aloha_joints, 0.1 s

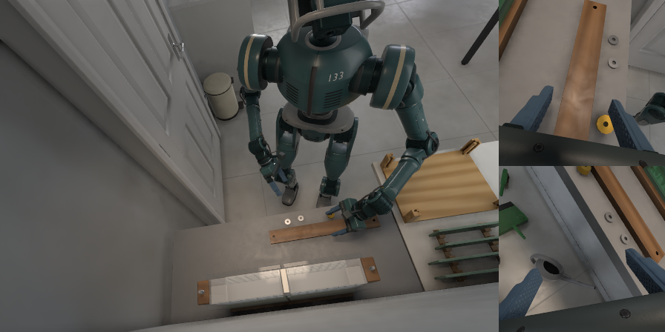R joints -27 18 -18 122 -145 51 -90, 292 -73 46, 42 60 -68, 83 5 56, 110. L joints -1 33 -17 109 -122 66 -44, 402 163 72, 29 -57 -77, -90 -45 0, 74. Torso joints 485. Base. Camera 715 101 1076, -40 -29 -87, -33 93 -16
[-0.019, 0.583, -0.292, 1.900, -2.124, 1.144, -0.768, 0.67, -0.479, 0.315, -0.315, 2.125, -2.526, 0.884, -1.577, 1.00, 0.485, 0.000, 0.000, 0.000]

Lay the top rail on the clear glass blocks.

[0.008, 0.520, -0.349, 1.792, -2.171, 1.080, -0.805, 0.67, -0.479, 0.315, -0.315, 2.125, -2.526, 0.884, -1.577, 1.00, 0.485, 0.000, 0.000, 0.000]
